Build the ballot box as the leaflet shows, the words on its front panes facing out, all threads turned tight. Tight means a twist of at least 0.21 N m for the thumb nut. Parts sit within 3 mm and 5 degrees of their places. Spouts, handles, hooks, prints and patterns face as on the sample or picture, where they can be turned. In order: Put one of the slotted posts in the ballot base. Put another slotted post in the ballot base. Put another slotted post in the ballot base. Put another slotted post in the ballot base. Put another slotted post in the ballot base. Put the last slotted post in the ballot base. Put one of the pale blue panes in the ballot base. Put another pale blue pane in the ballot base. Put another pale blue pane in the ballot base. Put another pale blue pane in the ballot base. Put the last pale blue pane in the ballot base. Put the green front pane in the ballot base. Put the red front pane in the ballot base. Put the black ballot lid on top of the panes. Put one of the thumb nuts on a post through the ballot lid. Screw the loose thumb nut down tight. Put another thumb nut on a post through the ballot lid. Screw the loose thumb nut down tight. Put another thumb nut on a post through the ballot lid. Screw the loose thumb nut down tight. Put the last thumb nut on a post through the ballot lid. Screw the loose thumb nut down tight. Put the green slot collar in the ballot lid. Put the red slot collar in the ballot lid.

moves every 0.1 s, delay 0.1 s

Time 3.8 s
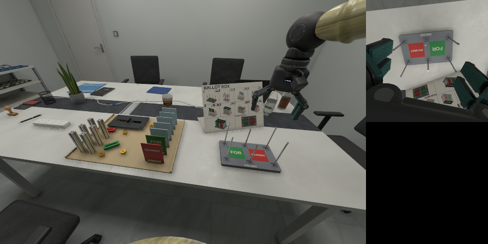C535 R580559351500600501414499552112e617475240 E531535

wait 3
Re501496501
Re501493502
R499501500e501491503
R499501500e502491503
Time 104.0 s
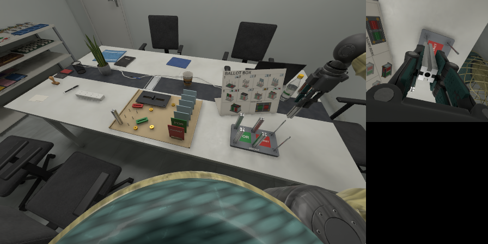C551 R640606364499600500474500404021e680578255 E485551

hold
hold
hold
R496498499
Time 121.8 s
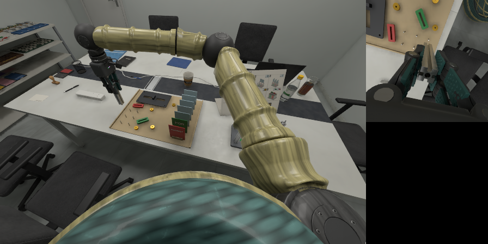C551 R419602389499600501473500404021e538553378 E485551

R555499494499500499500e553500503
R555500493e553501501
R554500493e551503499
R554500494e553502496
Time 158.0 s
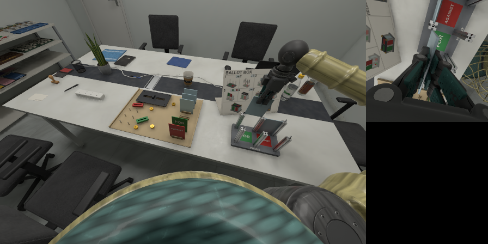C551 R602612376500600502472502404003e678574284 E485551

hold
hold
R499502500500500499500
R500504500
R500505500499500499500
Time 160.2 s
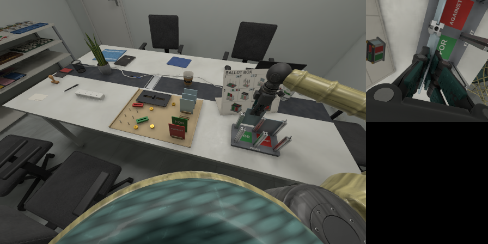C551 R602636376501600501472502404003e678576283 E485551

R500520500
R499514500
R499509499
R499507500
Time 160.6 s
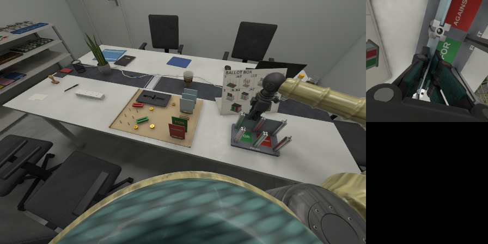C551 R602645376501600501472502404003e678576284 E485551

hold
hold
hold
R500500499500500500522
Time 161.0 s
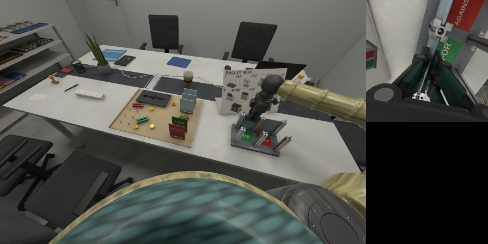C551 R602646376501600502472502404003e678576284 E485551

hold
hold
hold
R499499500
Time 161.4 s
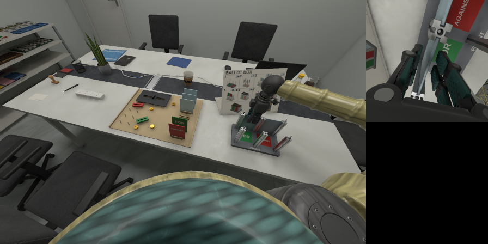C551 R602646376501600502472502404028e678576284 E485551

hold
hold
hold
R499494500
R499487500
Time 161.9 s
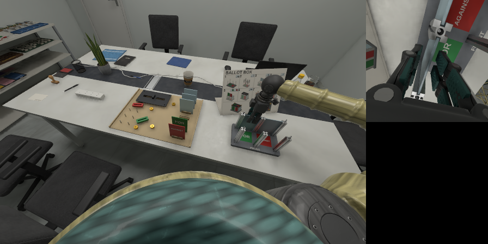C551 R602645376501600501472502404028e678576284 E485551

R500476500
R499466500
R497463501
R493466503
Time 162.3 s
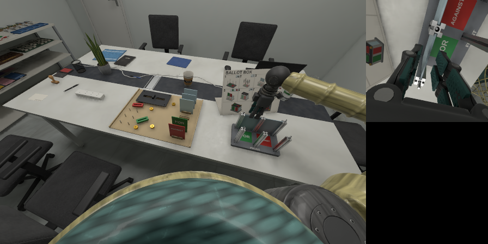C551 R602632376501600502472502404028e678576284 E485551

R483476506
R473487510
R463496515
R455500518
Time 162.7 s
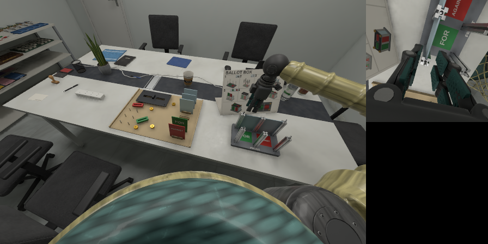C551 R591625381501600502472502404028e674573295 E485551

R452501518
R452501518e478502548
R451501518500499500500e475505547
R448502520e472504549
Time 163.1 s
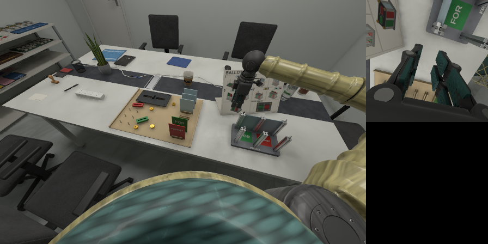C551 R570625389501600501473501404028e664572316 E485551

R449502521
R452501519500500501500
R453501518
R452501519
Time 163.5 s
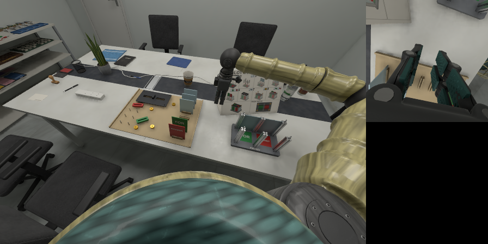C551 R548627398501600500473501404028e650572336 E485551

R451501519e463500538
R451500518500499500500e462502536
R452501518e462500533
R453502518e462500530
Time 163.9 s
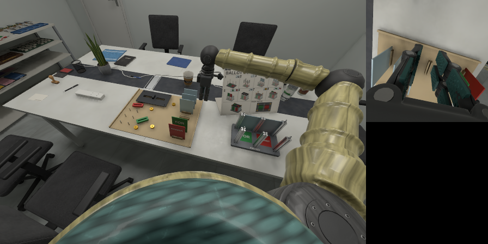C551 R527627406501600500474500404028e633571352 E485551

R455501518500500501500e463501527
R458502516e464502524
R467507513
R477515508
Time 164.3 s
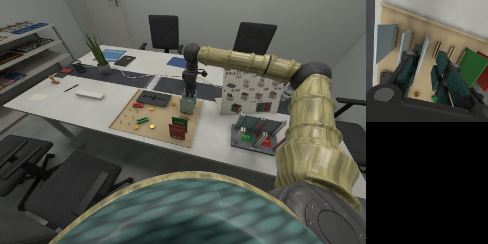C551 R510630413500600499474499403028e618572363 E485551

R488514505
R496512501
R500506500
hold
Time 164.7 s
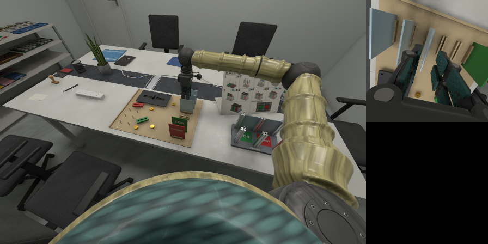C551 R506634415500600499474499404028e615574364 E485551

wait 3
R500500500
R500501500
hold
R500500499
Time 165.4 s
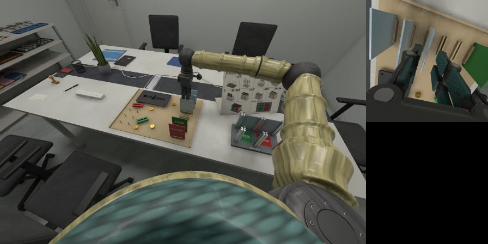C551 R507635415500600500474500403028e615574364 E485551

hold
hold
R500503500
R501508500
R501515501500501500500
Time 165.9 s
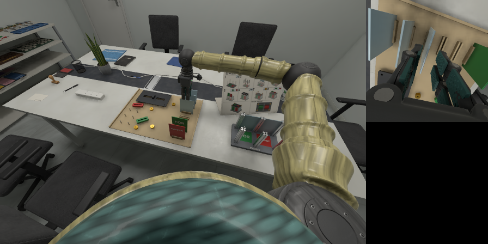C551 R507636415500600500474500403028e615574364 E485551

R501520501501502500500
R501522500
R501521500e501516499
R500516500
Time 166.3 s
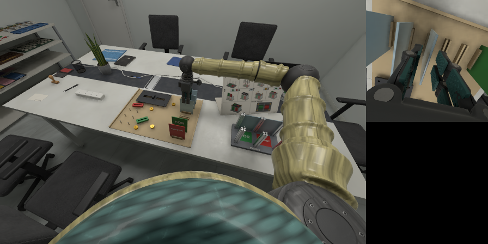C551 R507645415500600500472500404028e615578364 E485551

R500511499
R499504500
hold
hold
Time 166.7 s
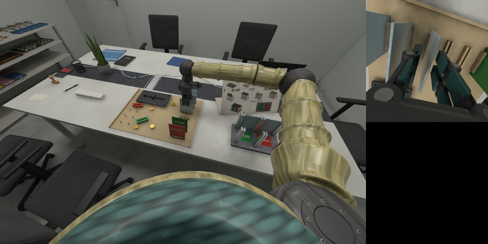C551 R507648415500600501472500404028e615580364 E485551

R500500500500500500472
hold
R500499499
hold
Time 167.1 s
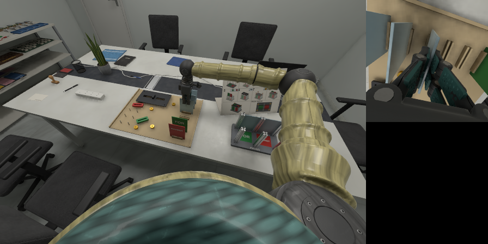C551 R507649415500600500472500404003e615580364 E485551

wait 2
R499497500
R499493500
R500491500
R500491500
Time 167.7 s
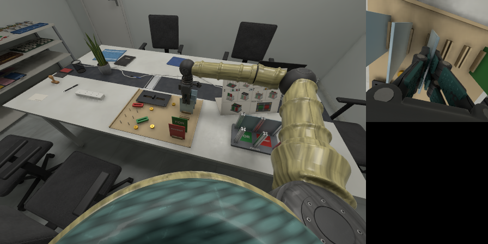C551 R507647415500600500472500404003e615579364 E485551

R500490500
R500486499
R500477499e500494500
R499466499e500490501
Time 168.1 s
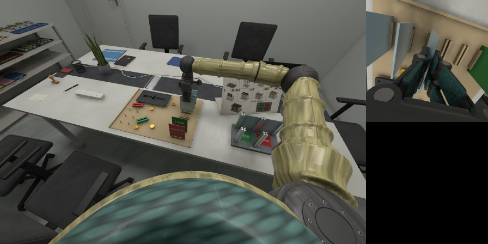C551 R508641415500600501472500404003e616576364 E485551

R499456500
R500450500e499478500
R503447498e502480498
R508448495e504479496
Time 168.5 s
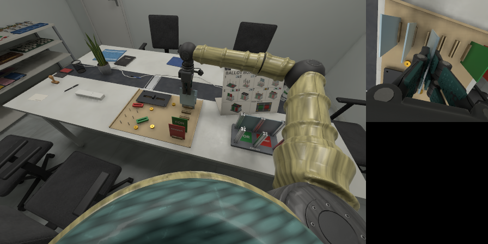C551 R508622415500600501472501404003e616568363 E485551

R518453491e514480490
R527460486500501500500e522486485
R533471484499506500500e528491481
R536483482499512499500e530496479
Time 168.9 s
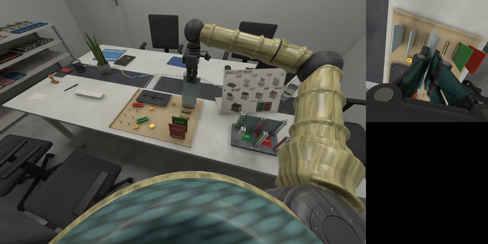C551 R517602411499600501470501404003e626561357 E485551

R538491482499516499500e533500476
R540496481500517500500e534502473
R543499479500518500500e538504468
R545500477499518500500e537506466
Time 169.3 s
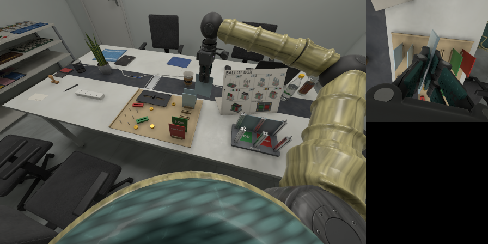C551 R534599402500600501449501414003e641562345 E485551

R545500477499518499500
R545500477499518499500
R545499478500518500500
R546499478500519500500
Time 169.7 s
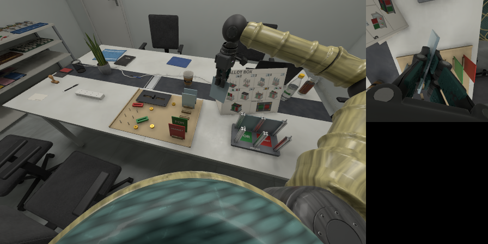C551 R554599392500600501427500431003e656563327 E485551

R545500477499518499500
R545501477499518499500
R545499478500518499500
R545499478500518500500
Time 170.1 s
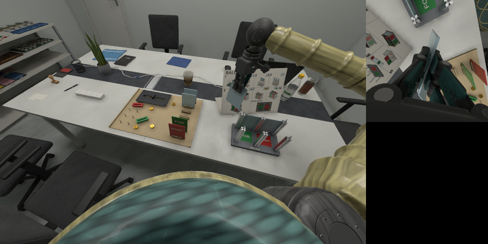C551 R574599382500600501411500454003e669567308 E485551

R545499478500518500500
R545499478499518499500
R544499478499518499500
R544500478500518499500
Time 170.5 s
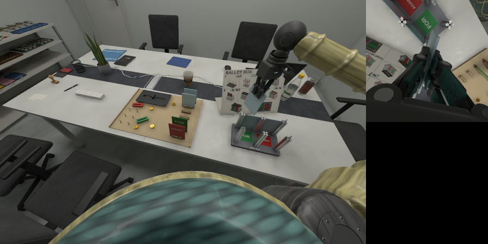C551 R595599372500600500402500480003e677573287 E485551

R545500478500518499500
R545499477499517499500
R545499478500517500500e508507453
R545499478500517500500e505504455
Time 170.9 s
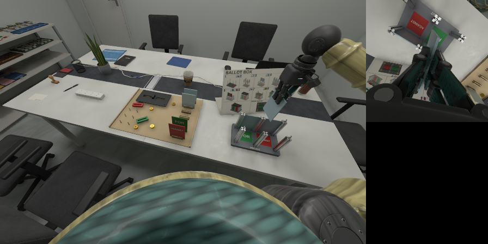C551 R615599362500600500400500507003e681579267 E485551

R543499478500515499500
R539501481500511499500
R530508486500506499500
R521514490
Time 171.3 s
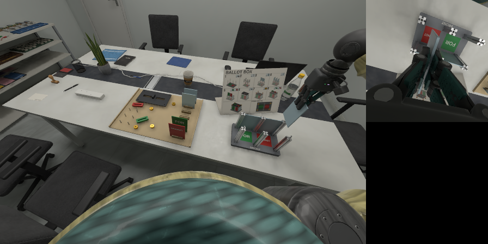C551 R633599353500600501404500527003e682582250 E485551

R511515494
R503513498500500500500
R499507499
hold
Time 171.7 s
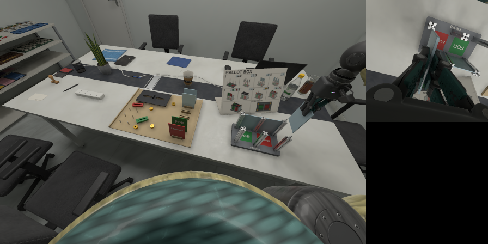C551 R637606351501600500404501528003e682583245 E485551

hold
hold
R498499500
R497499500
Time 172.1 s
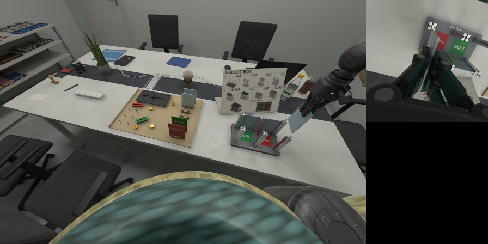C551 R637606351501600500404501528003e681583245 E485551

R497499500
hold
hold
R499499500
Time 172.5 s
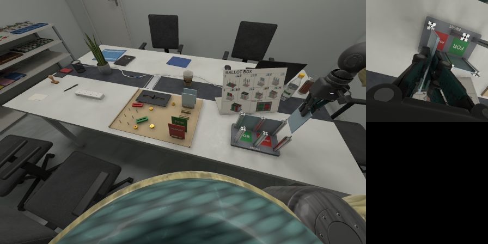C551 R637605351501600500404501528003e682583246 E485551

hold
R500502500
R501508500
R502512500
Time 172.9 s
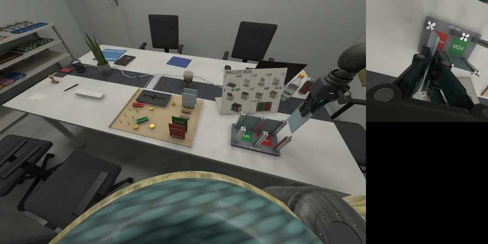C551 R637606351501600500404501528003e682583245 E485551

R502514499
R501514499
R499511500500501499500
R498507500
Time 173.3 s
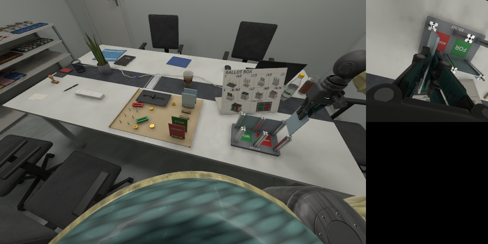C551 R638613351501600500404501528003e682583243 E485551

hold
hold
hold
R499499499
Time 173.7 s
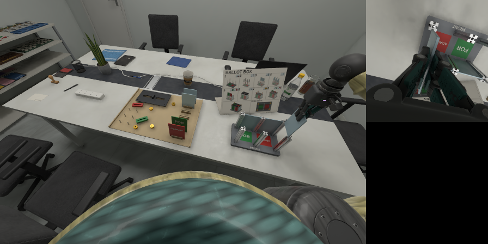C551 R637614351502600500404501529003e681583243 E485551

hold
hold
R500500499
R501500499
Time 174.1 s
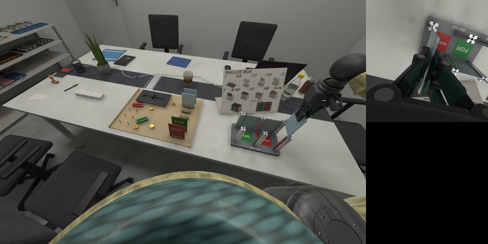C551 R638614351502600500404501529003e682583243 E485551

hold
hold
R500504500
R499511500
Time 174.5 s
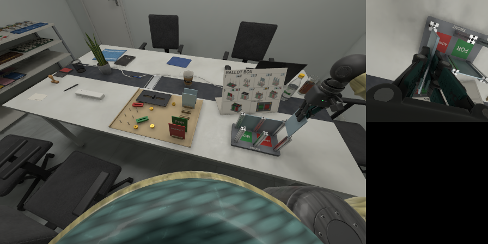C551 R638614351501600500404501528003e682583243 E485551

R499518500
R499524499
R500527499
R500528500
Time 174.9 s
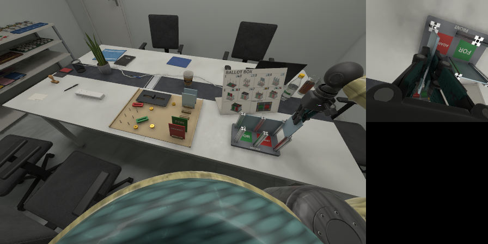C551 R638623351502600500404502528003e682583241 E485551

R500527500
R499527500
R499527499
R500526499
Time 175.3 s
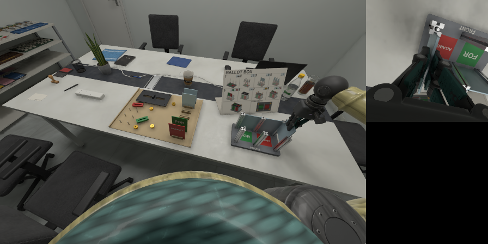C551 R638636351502600500404502528003e682582240 E485551

R500519500
R500513500
R500510500
R499507499
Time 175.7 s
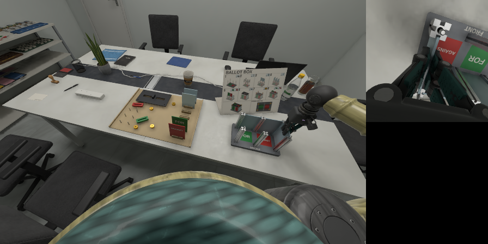C551 R639644351502600500404502528003e682582240 E485551

R499503500
hold
R500501500
hold
R500500500
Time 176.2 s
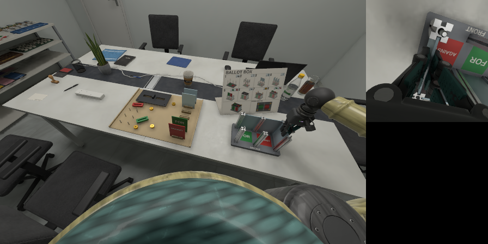C551 R639645351502600500404502528003e682582240 E485551

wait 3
R499500500500500500522
hold
hold
R500500500
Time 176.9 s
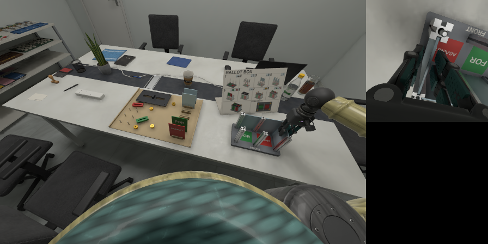C551 R638646351502600500404501528028e682582240 E485551

hold
hold
R499493499
R499485499
R499473500
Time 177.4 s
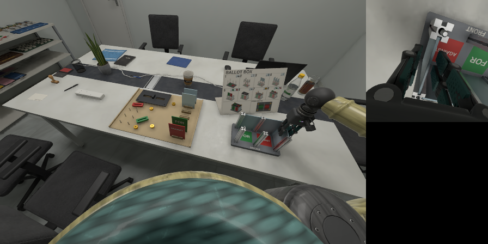C551 R639644351502600500404501528028e682582240 E485551

R499464501
R496462503
R491466505
R481477510500498500500
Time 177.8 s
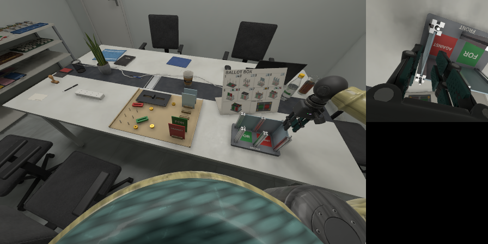C551 R637629352501600501404501528028e682582242 E485551

R471489517500495500500
R461497523499491500500
R455500526499487500500
R453501527500485500500
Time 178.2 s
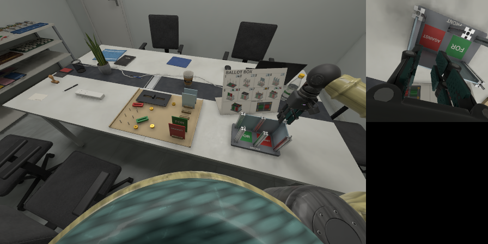C551 R624625360501600500402501518028e682580260 E485551

R453500527501484500500
R452500527500483501500
R453501527500483501500
R453501527500483500500
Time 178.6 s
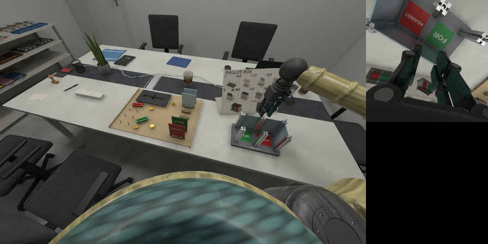C551 R603625372501600500400501494028e678575283 E485551

R453500527501483500500
R453500527501483501500
R454501526500483501500
R453501526500483501500
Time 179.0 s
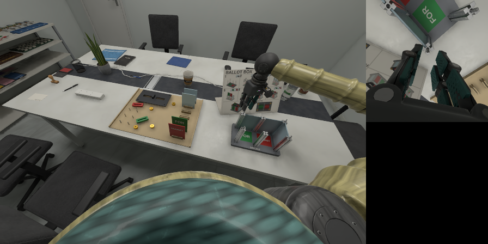C551 R583626385501600500405501468028e669571307 E485551

R453501527500483500500
R453500527501483500500e472496546
R454500527501483501500
R454501527500483501500
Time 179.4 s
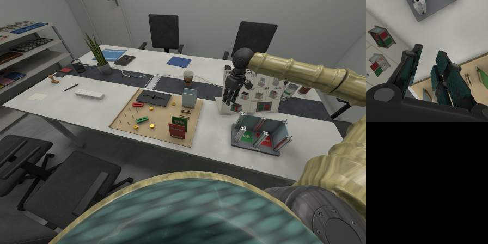C551 R562626397501600500417501444028e656569328 E485551

R453501528500483500500
R453501527501483500500e464499539
R453500527501483501500
R454501527500484501500
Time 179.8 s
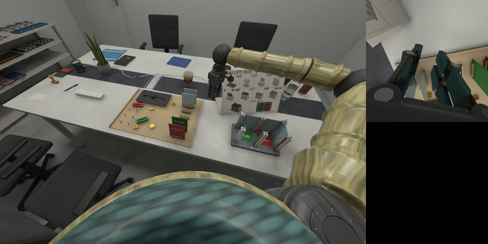C551 R542627409501600500434500425028e640567346 E485551

R454500527501484500500
R455501526501484500500e461500529
R460501523501485500500e462502526
R469501518500486501500e470500519
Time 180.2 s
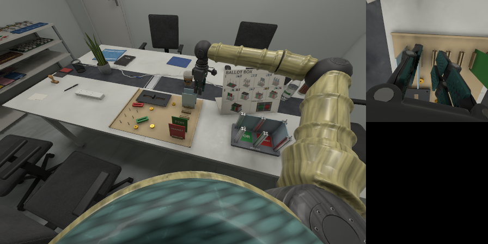C551 R522627421501600500455500411028e622566360 E485551

R478501513501488501500e480501512
R484506510501491500500
R486510508501493500500
R491514506500496500500
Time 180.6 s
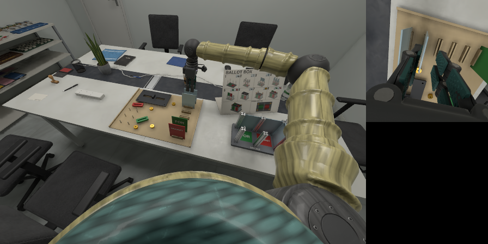C551 R512629427501600500470500405028e613567365 E485551

R495513502500497500500
R499507500
hold
hold
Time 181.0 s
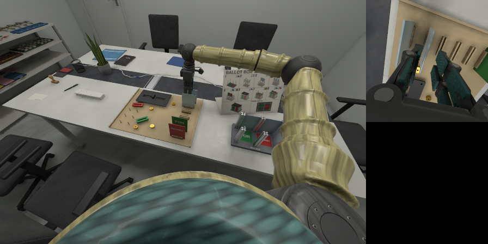C551 R510634428501600500474500403028e612568366 E485551

hold
R500500500
hold
R500500500
hold
R500500500
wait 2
R500503500
